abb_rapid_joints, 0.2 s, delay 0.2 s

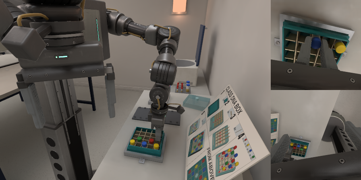R joints 145 59 -134 131 -77 23 -148, 380 -400 1240, 0 0 -100, -84 -55 0, 110. L joints 78 -7 -113 80 -67 -7 2, 449 -28 925, 0 0 -100, 8 -100 0, 19. Torso joints 904. Base. Camera 567 -594 1391, -33 86 -39, 94 35 -3
T_ROB_R: MoveAbsJ [145.0,58.7,-133.6,131.4,-77.4,23.0,-148.4], vmax, fine, tool0;
T_ROB_R: g_MoveTo 110.0;
T_ROB_L: MoveAbsJ [78.5,-7.0,-112.6,80.0,-67.3,-7.5,2.5], vmax, fine, tool0;
T_ROB_L: g_MoveTo 19.0;
Set_torso [903.7];
Set_base [0.0,0.0,0.0];

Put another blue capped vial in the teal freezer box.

T_ROB_R: MoveAbsJ [145.0,58.6,-133.6,131.2,-77.4,23.0,-148.5], vmax, fine, tool0;
T_ROB_L: MoveAbsJ [78.0,-7.1,-112.9,79.3,-66.8,-7.8,2.0], vmax, fine, tool0;
T_ROB_L: g_MoveTo 33.9;
Set_base [-0.1,0.0,0.0];
